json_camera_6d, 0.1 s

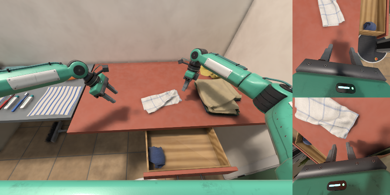R 247 -60 754, -19 81 55, 54 -38 75, 29. L -170 -6 620, 55 53 65, -1 78 -63, 52. Base. Head 0 48. Camera 1444, 0 -67 -75
{"right": {"position": [0.247, -0.060, 0.754], "rotation": [-0.821, -0.441, 0.363, 0.537, -0.379, 0.754], "gripper": 0.029}, "left": {"position": [-0.170, -0.006, 0.620], "rotation": [0.838, -0.335, -0.431, -0.014, 0.776, -0.631], "gripper": 0.052}, "base": [0.000, 0.000, 0.000], "head": [-0.001, 0.839]}

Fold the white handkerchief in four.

{"right": {"position": [0.246, -0.058, 0.751], "rotation": [-0.890, -0.346, 0.299, 0.439, -0.466, 0.768], "gripper": 0.029}, "left": {"position": [-0.175, -0.009, 0.618], "rotation": [0.782, -0.461, -0.418, 0.094, 0.752, -0.653], "gripper": 0.052}, "base": [0.000, 0.000, -0.001], "head": [-0.003, 0.839]}
